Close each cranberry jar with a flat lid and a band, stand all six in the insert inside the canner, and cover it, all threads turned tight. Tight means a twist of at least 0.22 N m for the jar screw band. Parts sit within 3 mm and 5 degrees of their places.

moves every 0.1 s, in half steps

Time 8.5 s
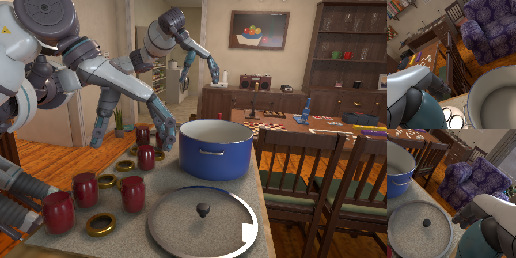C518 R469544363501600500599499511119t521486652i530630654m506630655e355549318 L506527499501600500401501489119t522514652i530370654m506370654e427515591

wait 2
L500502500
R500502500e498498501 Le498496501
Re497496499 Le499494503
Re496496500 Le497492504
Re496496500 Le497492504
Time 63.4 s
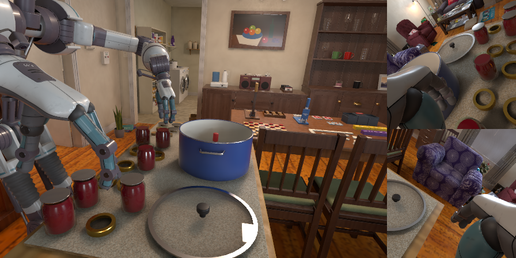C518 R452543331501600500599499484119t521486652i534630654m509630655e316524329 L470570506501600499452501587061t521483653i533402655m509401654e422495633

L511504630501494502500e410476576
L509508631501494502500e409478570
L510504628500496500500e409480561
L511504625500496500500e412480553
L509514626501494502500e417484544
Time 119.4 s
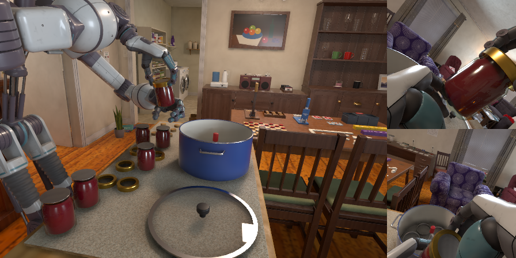C518 R471523466520596519592488464062t526515653i533599654m508596654e408496355 L475559465477525406405513527052t522481653i533402655m509414654e395562615

R557428466496496502500e496456491 L507502523t500511500i500489500m500481500
R593486462492490506500e497484495 L512492554t500510500i500490500m500485500
R613534459490488507500e500506500 L521478590t500509500i500491500m500488500
R616556460490486507500t500535494e503514505 L524474615t500506500i500495500
R610564461490486507500e507518510 L524470628499498498500t500501500i500499500
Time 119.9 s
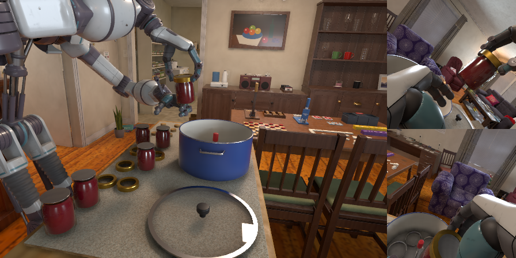C518 R494521456513598514596491472063t525515653i533599654m508597654e408491355 L479557482477526406405513527087t521496653i533386655m509391654e390556625

R605568461489486505500e512520516 L516472632i500501500
R599578461489486505500e517524521 L512478632497498499500t500498500i500502500
R593586467489484505500e520526524 L514478631496496497500i500503500
R572604474490484507500t500535494e518534524 L514480631499496498500
R546620485490486507500e513542523 L512480632499496498500
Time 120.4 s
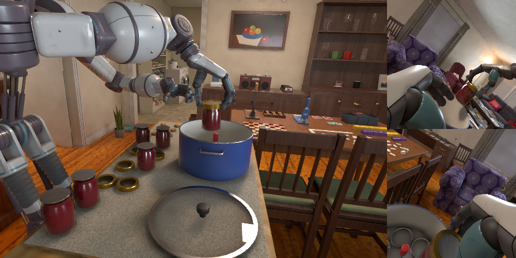C518 R519543446504600505599497487063t524515654i533599654m508597654e413498361 L483551517481526405404515523085t521495653i533389655m509390654e373551637

R522614494492488506500e507542519 L512476632
R504602500495492503500e500540513 L510480633499498498500
R497568504498496501500e497528508 L510480622499498498500
R496528502 L509484602
L505492566
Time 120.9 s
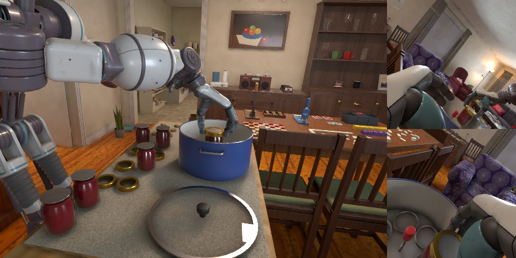C518 R522564445500600501600500493063t522515654i533599654m508597654e414505364 L486545549484526405404517521085t521495653i533389655m509390654e363545643

L503498530500500500500
hold
hold
hold
Rt500534494i499483498
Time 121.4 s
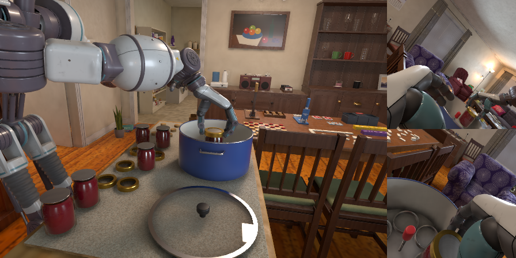C518 R521564445500600501600500493063t522515654i533599654m508597654e413506364 L486544553484526405404517521085t521495653i533389655m509390654e362545644

R500506500
R503536496
R504564494
R502568495
R501552497e497520504
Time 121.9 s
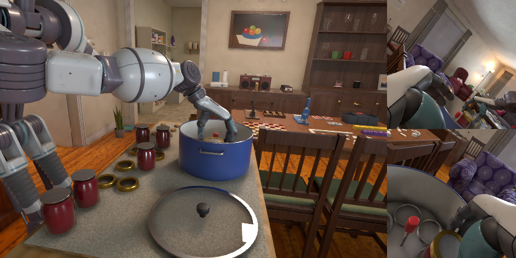C518 R522574444500600501600500493063t521515654i534599655m509598654e413511365 L486545553484526405404517521085t521495653i533389655m509390654e362545644

R500532500
R498518501
R498506501 L498500501
hold
hold
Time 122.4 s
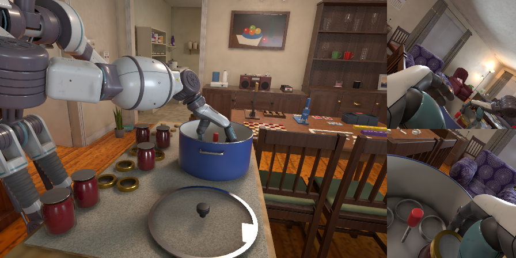C518 R522581444500600501600500493063t521515654i534599655m509598654e412513365 L486545553484526405404517521085t521495653i533389655m509390654e362546644

hold
R500500500t502524497i499488499m500489498
Rt500507500i500497500m500497500
Rt500499500i500501500m500501500
R500496500
R500484500i500501500m500501500
R500466500t500500499i500501500m500501500
R500442500501498502500t500498500i500503500m500503500
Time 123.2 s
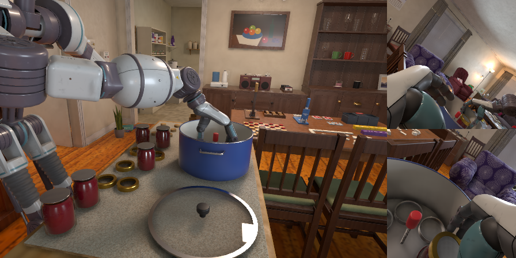C518 R522577444500600501600500493067t521513653i534601655m509600654e413512365 L486545553484525405404517521085t521495653i533389655m509390654e362546644

R496426500501492502500t500495500i500506500m500506500e500462487
R472414502500470500500t500497500i500504500m500505500e483452464
R440418504500444500500e462450443
R405446506502428499500t500501500e440466431
R384478507503420501500e430480432
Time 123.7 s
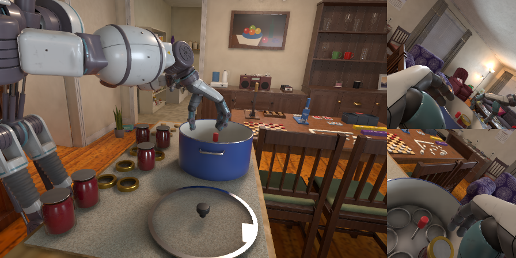C518 R511559445500600500596500528075t521510653i534605655m509605654e406501354 L486545553484525405404517521085t521495653i533389655m509390654e362546644

R373506508503418501500e430492438
R374516509501418502500i499500500
R372524510502418504500
R375520511502418504500
R374524509502418504500
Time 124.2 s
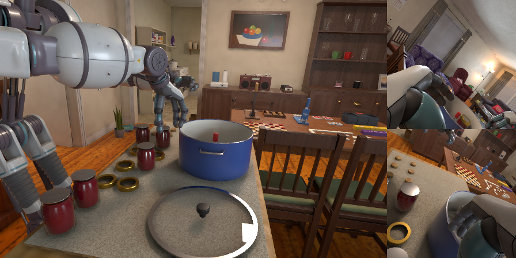C518 R481561448501600500558500581075t521510653i533605655m509605654e389501341 L486545553484525405404517521085t521495653i533389655m509390654e362546644

R372528510502416504500e472514487
R375532511502416504500e481516493
R378540510502418504500e492522502
R389562509500418504500e505534511
R406576507500422504500e516540519
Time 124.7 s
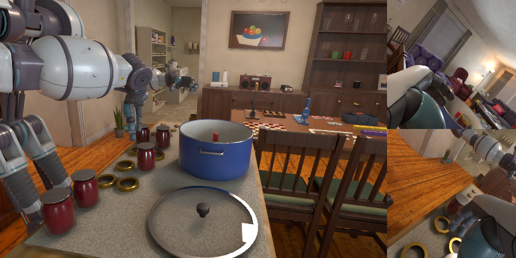C518 R449570450501600500488500599075t521510653i533606655m509605654e384507340 L486545553484526405404517521085t521495653i533389655m509390654e362546644

R441582506500444504500e520540524
R473578504500468504500e517536523
R492550502499486503500
R497520499
hold
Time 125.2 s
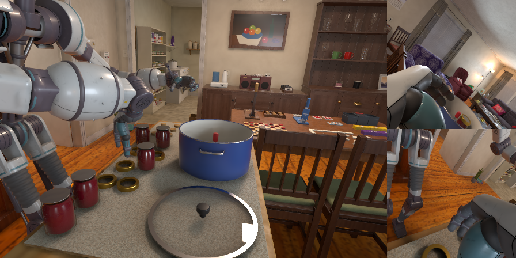C518 R438587451500600500453500588075t521510653i533606655m509605654e387514344 L487545553484526405404517521085t521495653i533389655m509390654e362545644

hold
R502526499t500498500i500502500m500502500
R504552500
R502564499
R502558499
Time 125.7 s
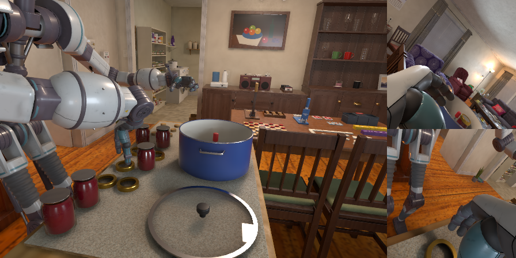C518 R439595451499600500454500589078t521509653i533607655m509607654e387518345 L486545553484526405404517521085t521495653i533389655m509390654e362546644

R500546500
R498534501e503508505
R500520500
R500514500
hold
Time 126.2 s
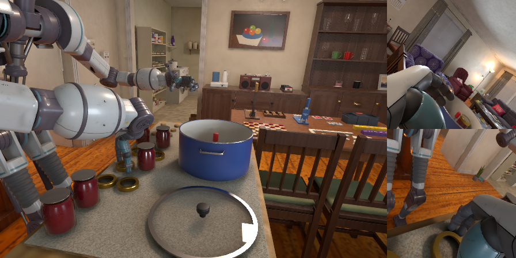C518 R439603451500600500454500589078t521508653i533607655m509607654e388520346 L486544553484526405404517521085t521495653i533389655m509390654e362545644

hold
R500504500t500504500i500497500m500497501
R500502500t501505500i500496500m500495501
Ri500496500
Rt500505500i500496500m500495500
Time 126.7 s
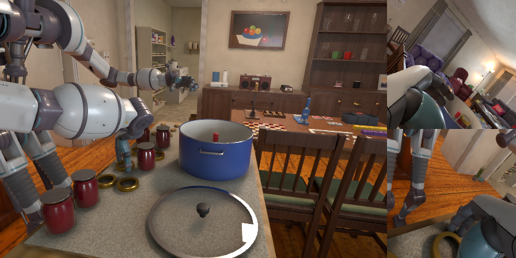C518 R438603451500600500453499588072t521511653i533603655m509605655e388521346 L486545553484525405404517521085t521495653i533389655m509390654e362546644

R501502497t500504500i500496500m500495500
Rt500504500i500495500m500495500
Rt500504500i500495500m500495500
Rt500499500i500501500m500495500
Ri500501500m500495500
Rm500495500
Rm500495500
Rm500494500
Rm500499500
R501498497t500505500i500498500m500498499
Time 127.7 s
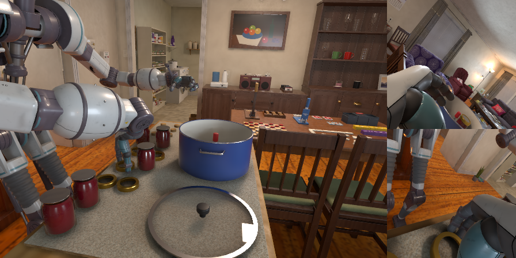C518 R438603451500600501453499588068t521511653i533601655m509599655e388521346 L486545553484525405404517521085t521495653i533389655m509390654e362546644

R501470497t500509500i500497500m500497499
R502436499497498499500
R502408499499494498500i500496499m500496499
R498402501500482500500m500495499e518456496
R500416500501452502500e546462518
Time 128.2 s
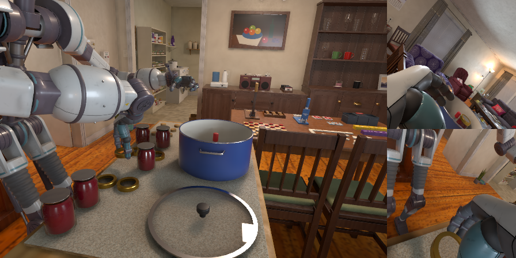C518 R438586451501600500448500586065t521513653i534600654m509599654e389514344 L486544553484525405404517521085t521495653i533389655m509390654e362546644

R502436499499424503500e572472543
R508448503499406503500e585480561
R514448507498400501500e591476570
R523452511498400501500e593472579
R531460514496400502500e590472586
